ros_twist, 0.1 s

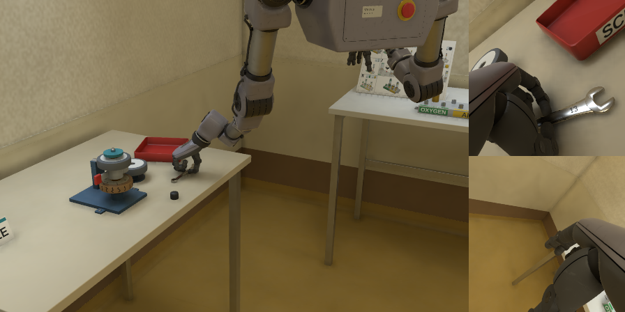R 522 -339 325, 0 0 -100, 100 0 0, 96, tips 15 -12 123, 26 105 124, 5 106 125, -16 106 122, -40 102 103. L 522 315 -3, 0 0 -100, -52 -85 0, 2, tips 15 -33 107, 22 -56 109, 5 -44 69, -11 -40 61, -27 -38 56. Base. Camera -1124 726 737, 88 -31 -37, -34 -94 0

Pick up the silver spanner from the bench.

right_twist: {linear: {x: 0.000, y: 0.000, z: 0.000}, angular: {x: 0.00, y: 0.00, z: 0.00}}
right_gripper: {position: 0.096}
right_thumb: {thumb_x: 0.000, thumb_y: 0.000, thumb_z: 0.000}
right_index: {index_x: 0.000, index_y: 0.000, index_z: 0.000}
right_middle: {middle_x: 0.000, middle_y: 0.000, middle_z: 0.000}
right_ring: {ring_x: 0.000, ring_y: 0.000, ring_z: 0.000}
right_little: {little_x: 0.000, little_y: 0.000, little_z: 0.000}
left_twist: {linear: {x: 0.003, y: 0.001, z: 0.020}, angular: {x: 0.00, y: 0.00, z: 0.00}}
left_gripper: {position: 0.000}
left_thumb: {thumb_x: 0.000, thumb_y: 0.000, thumb_z: 0.000}
left_index: {index_x: 0.000, index_y: 0.000, index_z: 0.000}
left_middle: {middle_x: 0.000, middle_y: 0.000, middle_z: 0.000}
left_ring: {ring_x: 0.000, ring_y: 0.000, ring_z: 0.000}
left_little: {little_x: 0.000, little_y: 0.000, little_z: 0.000}
cmd_vel: {linear: {x: 0.000, y: 0.000}, angular: {z: 0.00}}
